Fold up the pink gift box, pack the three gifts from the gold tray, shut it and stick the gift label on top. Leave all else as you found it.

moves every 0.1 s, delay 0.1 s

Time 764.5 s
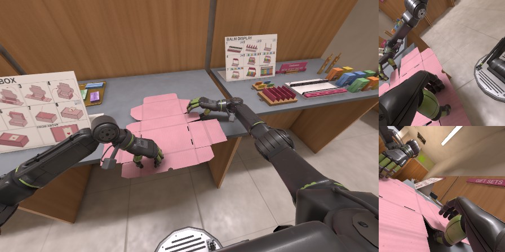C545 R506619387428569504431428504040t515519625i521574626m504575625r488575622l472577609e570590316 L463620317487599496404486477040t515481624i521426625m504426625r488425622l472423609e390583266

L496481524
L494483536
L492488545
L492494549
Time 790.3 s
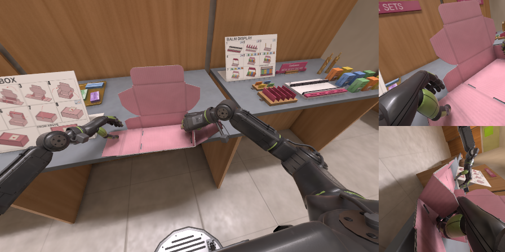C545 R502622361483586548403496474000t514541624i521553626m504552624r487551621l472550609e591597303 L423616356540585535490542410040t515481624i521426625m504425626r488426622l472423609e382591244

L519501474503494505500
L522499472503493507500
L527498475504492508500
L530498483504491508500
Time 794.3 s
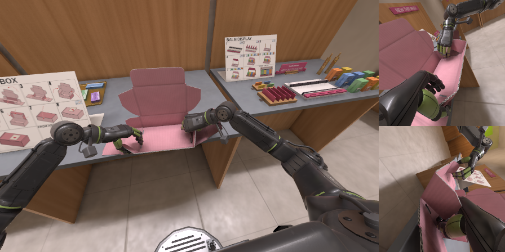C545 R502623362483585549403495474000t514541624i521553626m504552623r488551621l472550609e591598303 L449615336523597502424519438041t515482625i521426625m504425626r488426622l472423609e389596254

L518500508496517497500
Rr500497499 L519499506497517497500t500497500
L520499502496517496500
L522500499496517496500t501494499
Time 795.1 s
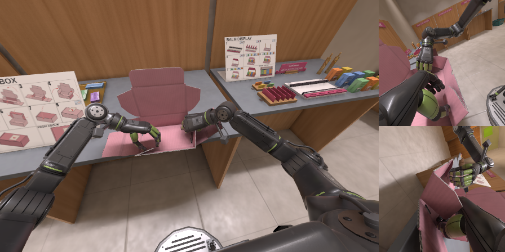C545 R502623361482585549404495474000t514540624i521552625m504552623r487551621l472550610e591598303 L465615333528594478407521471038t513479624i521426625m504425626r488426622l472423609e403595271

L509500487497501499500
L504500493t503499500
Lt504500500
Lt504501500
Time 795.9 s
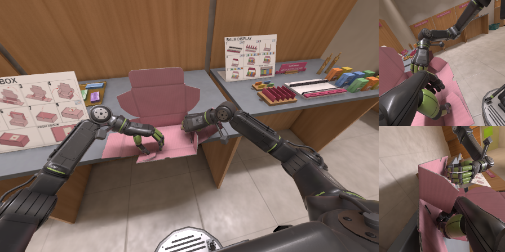C545 R502623362482585549404495474000t514540624i521552625m504552623r487551621l472551610e591598303 L465615333528593478407521471038t517479625i521426625m504425626r488426622l472423609e403596272

L481478517507499503500t500503500
L480468511507500504500t499502500
L481461505506501504500t498501500
L485465498506501500500
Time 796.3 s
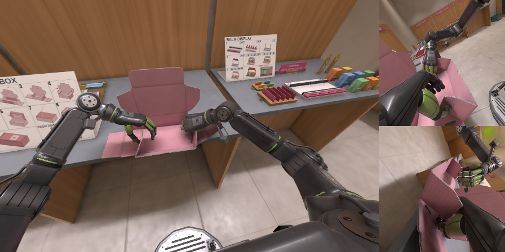C545 R502623361482585549404495474000t514540624i521552625m504552623r487551621l472551610e591598303 L457602339523596487406519473041t516481625i521426625m504425626r488426622l472423609e400588275

L491478489505500494500t499499500
L496491482503498488500
L500501479501497484500
L503506479501498484500e491523470
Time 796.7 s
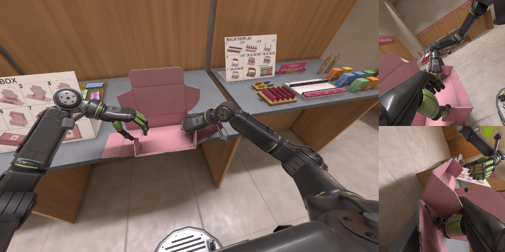C545 R502623362482585549404495474000t514540624i521552625m504552623r487551621l472550610e591598303 L455598331541591494412538472040t516481625i521426625m504425626r488426622l472423609e395592266

L504507480501498484500e494522470
L503505485501498488500e497517476
L501503493500499494500
hold
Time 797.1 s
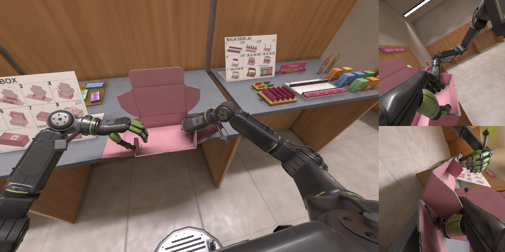C545 R502623362483585549404495474000t514540624i521552625m504552623r487551621l472551610e591598303 L457599326554584496419551471040t516481625i521426625m504425626r488426622l472423609e394599257

hold
hold
Rt506533483i499481491r501496498l501499499
hold
L501500500
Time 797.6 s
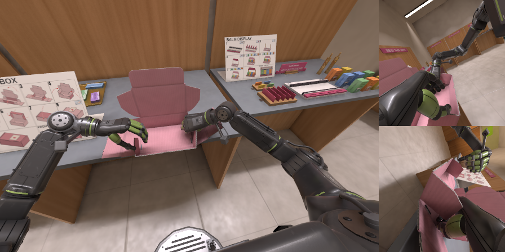C545 R502624361483585549404495474000t513541623i519553625m504552623r487551621l472551609e591598303 L457599326554584496419550471040t516481625i521426625m504425626r488426622l472423609e394599257

hold
hold
hold
Li500499500
Lt515493500i501489500m499496501r500499500
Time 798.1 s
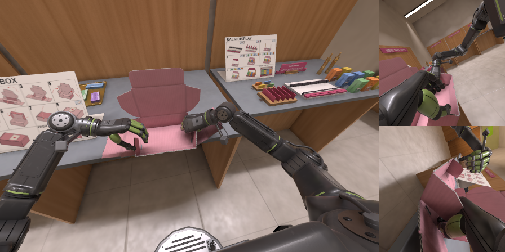C545 R502624361482585549404495474000t513541623i519553626m504552624r488551621l472551609e591598303 L457599326554584495419550471040t516480625i521425625m504425626r488426622l472423609e394599257

Lt540475493i502468496m499475503r499488501l499496500
Lt551453477i504449486m500451497r498470500l495485497
Lt536439461i505446474m501436482r496443485l491472490
Ri501480491m501493497l500499500 Lt502437455i503467480m501447473r496448480l490464481
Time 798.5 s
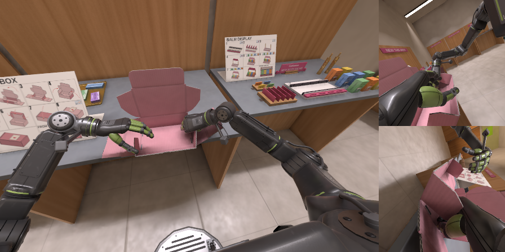C545 R502624361482585549404495474000t513541623i519553626m504552624r488551621l472551609e591598303 L457599326554584495419550471047t569438605i525375613m504377624r485393621l468408606e394599257

Lt486457468r497464478l493471481
Lt489482486i501493492r499485487
Lt491496500r499493493l499493493
Lt496499501m500499499r500497497
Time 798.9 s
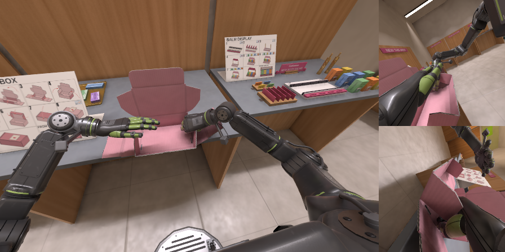C545 R502624361482585549404495474000t513541623i519553626m505552624r488551621l471551609e591598303 L457599326554584495419550471030t558397575i527357597m504347602r482356598l461378587e394599257

hold
hold
hold
hold
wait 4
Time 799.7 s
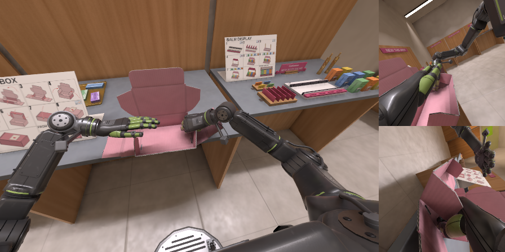C545 R502624362482585549404495474000t513541623i519553626m505552624r488551621l471551609e591598303 L457599326554584495419550471029t555396574i527357596m504347602r482356598l461377586e394599257

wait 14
Ri500479490m500492496r501497499
hold
hold
hold
hold
hold
hold
hold
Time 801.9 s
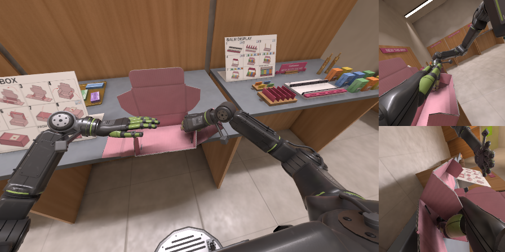C545 R502623362482585549403495474000t514541623i520553626m505552624r488551621l471551609e591598303 L457599326554584495419550471029t555396574i527357596m504347602r482356598l461377586e394599257

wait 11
Rl502499500
hold
hold
hold
hold
Rl500499499
hold
hold
hold
hold
hold
hold
hold
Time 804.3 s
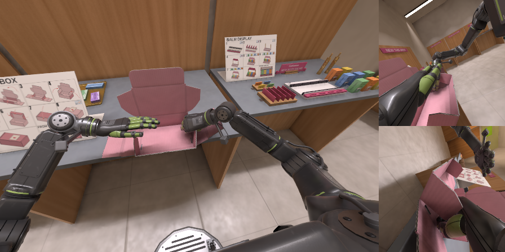C545 R502623362482585549403495474000t514541623i520553626m505552624r488551621l472551610e591598303 L457599326554584495419550471029t555396574i527357596m504347602r482356598l461377586e394599257

hold
Rl499500500
hold
hold
hold
Rl501499500
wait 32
Lt503505502i498504505m500510510r502511510l502505506
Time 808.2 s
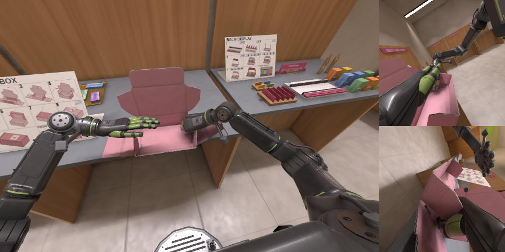C545 R502623362482585549403495474000t514541623i520553626m505552624r488551621l472551610e591598303 L457599326554584495419550471029t555396575i527357596m504347602r482356598l461377586e394599257

Li497504505m499512512r503511511l504503504
Lt504505502i497504506m499512511r503512510l504503504
Lt507507500i498511510m499513510r501513509l501510509
Lt510508500i501512510m499514509r498513509l494511509
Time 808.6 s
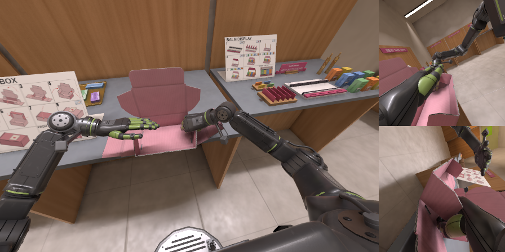C545 R502623362482585549403495474000t514541623i520553626m505552624r488551621l472551610e591598303 L457599326554584495419550471023t561403577i524366607m503364617r485373612l464386595e394599257

Lt512509500i501512510m499514508r497514508l494511508
Lt515513502i501513508m499515507r499514507l495512507
Lt515515504i500513507m500515506r500514506l499512507
Lt514517505i499514507m500515505r501515505l501512506
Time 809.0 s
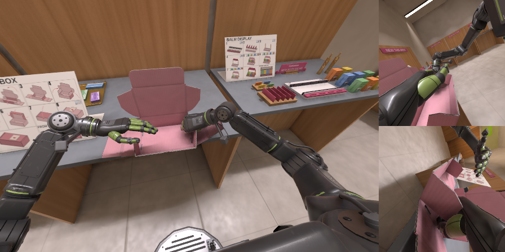C545 R502623362482585549403495474000t514541623i520553626m505552624r488551621l472551610e591598303 L457599326554584495419550471021t578418579i525383617m503383626r484390621l458401604e394599257

Lt510519508i499514506m500516504r501515504l502512505
Lt506521510i499514505m500516503r502515503l503512504
Lt504521510i499514504m500516502r502515502l503512503
Lt504521508i499515503m501516501r502515501l503512503
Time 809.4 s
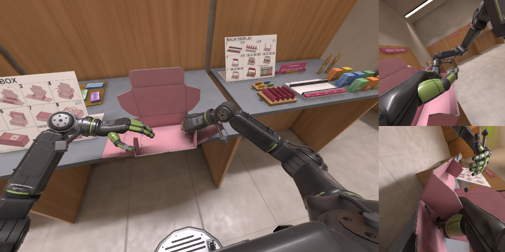C545 R502623362482585549403495474000t514541623i520553626m505552624r488551621l472551610e591598303 L457599326554584495419550471026t587443591i523400624m503403630r486410625l462416609e394599257

Lt504522507i499515502m501516500r501515500l503511502
Lt502520505i499514501m501516499r501515499l502509501
Lt499514505i499512501m500515498r501513498l501505500
Lt497508504i499510501m500515497r501509498l501503499
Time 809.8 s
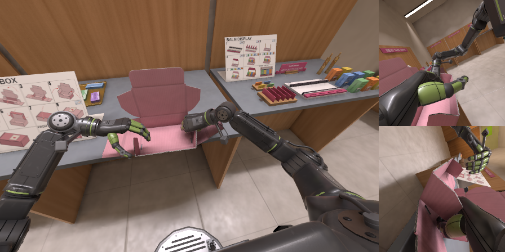C545 R502623362482585549403495474000t514541623i520553626m505552624r488551621l472551610e591598303 L457599326554584495419550471030t589464597i522416625m504421629r487426624l464426611e394599257

Lt497504504i499510501m500512497r501506498l501502499
Lt497502503i499510500m500508497r500504498l501503499
Li500511499l501504499
Lt495502504i500509499l501504499
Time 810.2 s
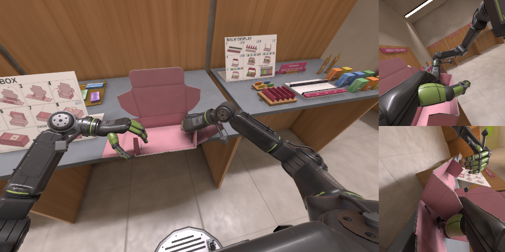C545 R502623362482585549403495474000t514541623i520553626m505552624r488551621l472551610e591598303 L457599326554584495419550471021t585468602i521429626m504433626r487433622l465430610e394599257

Lt486504510
Lt484504511l500501500
Lt485503509l499501500
Lt486503507l498501500
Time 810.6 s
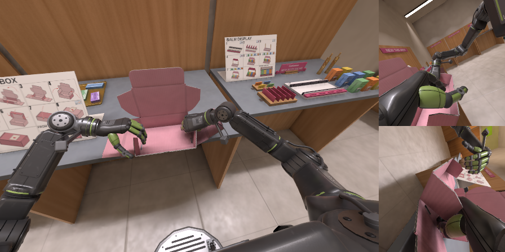C545 R502623362482585549403495474000t514541623i520553626m505552624r488551621l472551610e591598303 L457599326554584495419550471023t567472614i521434625m504434625r487433622l465433609e394599257

Lt486502506l498501500
Lt485502506l498501500
Lt485501505l498501500
Lt485501504
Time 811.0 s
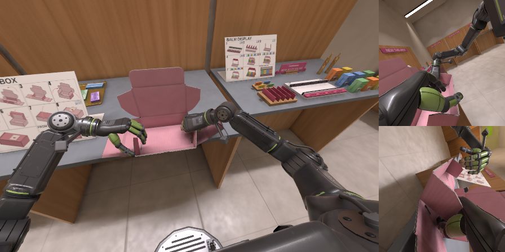C545 R502623362482585549403495474000t514541623i520553626m505552624r488551621l472551610e591598303 L457599326554584495419550471025t551474620i521434625m504434625r487433622l462434609e394599257

Lt484500504l498500500
Lt484500503l498500500
Lt484499502
Lt484498501l498501500
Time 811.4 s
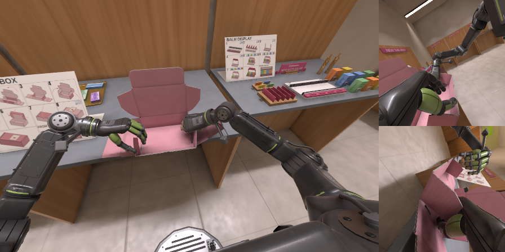C545 R502623362482585549403495474000t514541623i520553626m505552624r488551621l472551610e591598303 L457599326554584495419550471025t531474625i521434625m504434625r487433622l460435609e394599257

Lt486498500
hold
Ll499501499
hold
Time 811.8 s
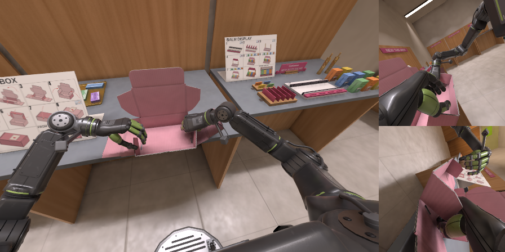C545 R502623362482585549403495474000t514541623i520553626m505552624r488551621l472551610e591598303 L457599326554584495419550471023t517472625i521434625m504434625r487433622l458436608e394599257

Ll499501500
Ll498501500
hold
Rt507532483m500491495r500497498
hold
Ll499501500
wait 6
Rm501492496r500498499l499500500
hold
hold
hold
R502512500 L493490504500499500500
R502514500 L484482508500497501500
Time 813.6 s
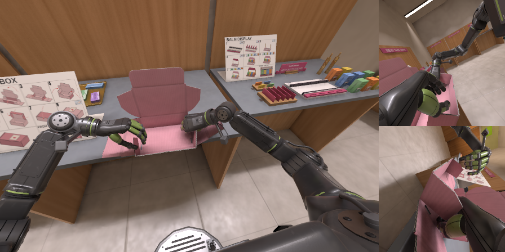C545 R502623362482585549403495474000t514541623i520553626m505552623r487551621l471551610e591598303 L456598327554584496419550471023t517472625i521434625m504434625r487433622l458436609e394599257

Rt506532483m500493497r501497499l502497499 L474484513500493503500
L469491516500488504500
L465495519500485505500
L465497519500484506500
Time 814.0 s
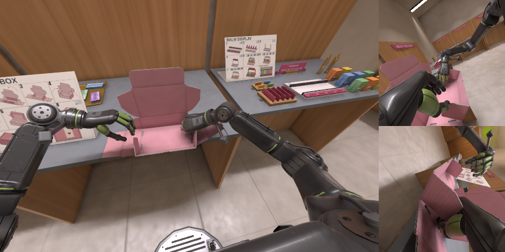C545 R502624362482585549404494474000t514541623i520553626m505552624r488551621l472550610e591598303 L441593335548588505423545455023t517472625i521434625m504434625r487433622l458436609e389594257

L466498520499483506500
L467499520499483505500
L469502519499483504500
L473506519499482502500
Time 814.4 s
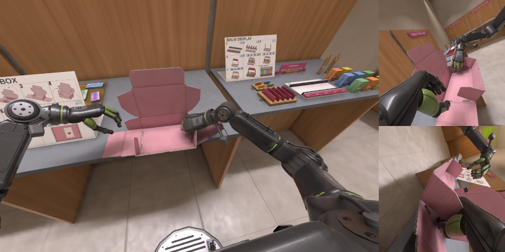C545 R502624362482585549404494474000t514541623i520553626m505552624r488551621l472550610e591598303 L428594343541590514432540438023t517472625i521434625m504434625r487433622l458436609e386590255

L478511518498482499500
L482515516497483496500
L486517515496484494500
L489517515497484494500
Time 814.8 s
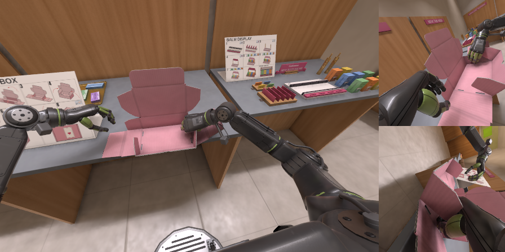C545 R502624362482585549404495474000t514541623i520553626m505552624r488551621l472550610e591598303 L419601351542589521455540420023t517472625i521434625m504434625r487433622l458436609e386592252

L490517513497485494500
L491516511497486494500e500505495
L495510507498492497500
L499503503
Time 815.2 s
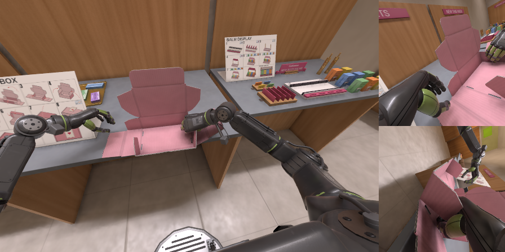C545 R502623362482585549404495474000t514541623i520553626m505552624r488551621l472550610e591598303 L415606355544586524471539413023t517472625i521434625m504434625r487433622l458436609e386594250

hold
hold
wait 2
L502507513501496500500
L504515525501491500500
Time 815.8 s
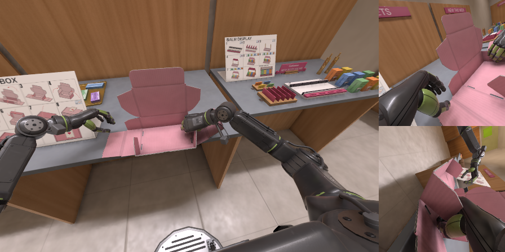C545 R502623362482585550404495474000t514541623i520553626m505552624r488551621l472550610e591598303 L415607357543586526473540412023t517472625i521434625m504434625r487433622l458436609e387594251

L507518528501491500500
L509516525501492500500
L515512516501495500500
L520506506500497500500
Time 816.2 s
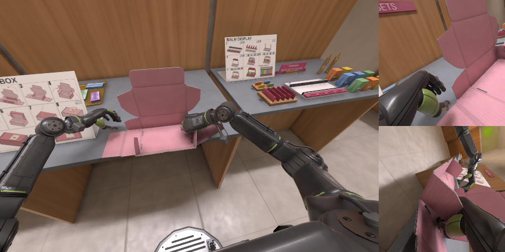C545 R502623362482585549404494474000t514541623i520553626m505552624r488551621l472550610e591598303 L420614367540586531483541410023t517472625i521434625m504434625r487433622l458436609e392598257

L520503495500498501500
L517499487499497502500
L514497480497494504500
L514495475494493505500
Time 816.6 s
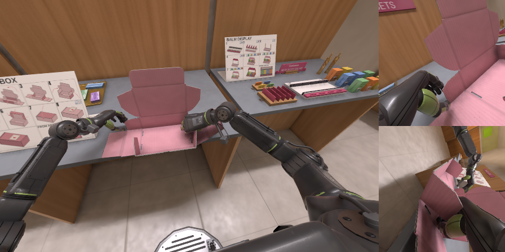C545 R502623362482585549404494474000t514541624i520553626m505552624r488551621l472550610e591598303 L427614363536588532487538409023t517472625i521434625m504434625r487433622l458436609e391599253

L517494476490492506500
L521493480488491507500
L526494486489491507500i499502500
L529495490491492507500
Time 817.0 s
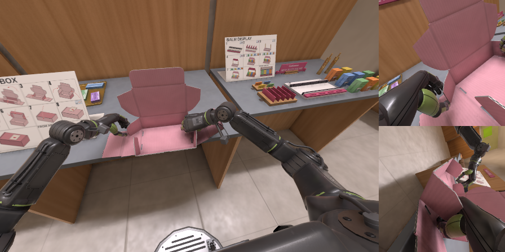C545 R502623362482585549404495474000t514541623i520553626m505552624r488551621l472550610e591598303 L433612354525594523496525403024t517472625i521433625m504434625r487433622l458436609e391598254

L531497496494491507500i499503500
L531499501497490508500i501502500
L529500505501490510500
L525501508505491510500i502499499
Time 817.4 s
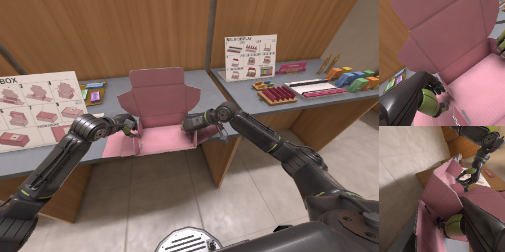C545 R502623362482585549404494474000t514541623i520553626m505552624r488551621l472550610e591598303 L447611353508598521509520402023t517472625i521436626m504434625r487433622l458436609e400600264

L520502509510492509500i502498499
L516503510513493509500i502496499
L513504511516496507500i501494500
L510504513517498505500i499494501
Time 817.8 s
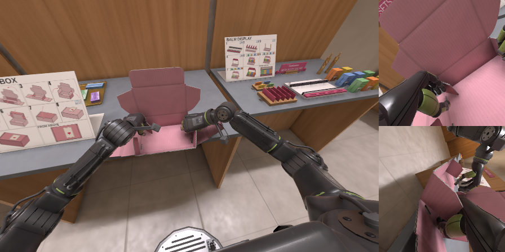C545 R502623362482585549404494474000t514541623i520553626m505552624r488551621l472550610e591598303 L453612357495593535516536408023t517472625i523434624m504434625r487433622l458436609e408605266

L507505514517499503500i497498502e505510492
L505504513515500502500i496504501
L502502508509501502500i497507500
L501501503i499506500m501500500
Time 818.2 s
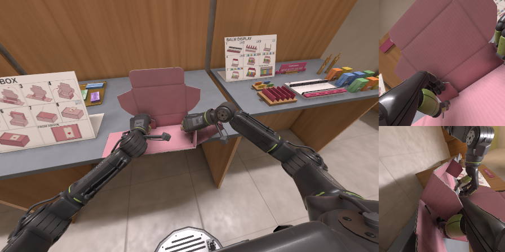C545 R502623362482585549404494474000t514541623i520553626m505552624r488551621l472550610e591598303 L456613363490582556514557419024t517472625i519433626m503434625r487433622l458436609e409609264

Li502501500m501499500
Li502498500m502498501
L499499500498500499500m501497501
L497497494492500498500i501498500m501496501
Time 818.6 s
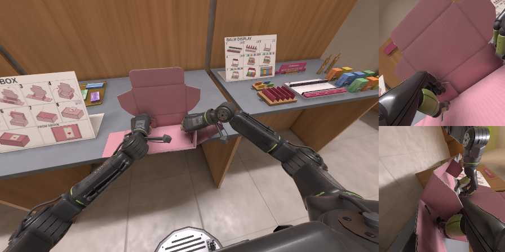C545 R502623362482585549404494474000t514541623i520553626m505552624r488551621l472550610e591598303 L456613363490582556514557419023t517472625i520435626m505434625r487433622l458436609e409609264

L495493488486500497500m499496501
L493491485483501497500m498497500
L494487485483503498500m497500500
L497476490486507499500m499502499
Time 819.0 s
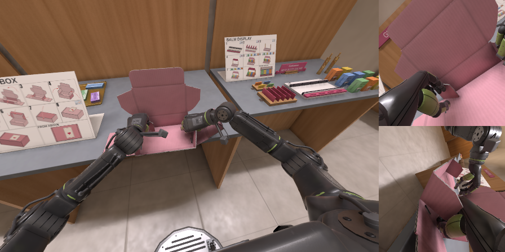C545 R502623362482585549404494474000t514541623i520553626m505552624r488551621l472550610e591598303 L453610356495593536514537408025t517472625i521434626m503431626r487433622l458436609e406604267

L500467495490510499500i500500499m500503499
L500470496494513500500m501502500
L499478494496516500500m501501500
L497487492498518500500
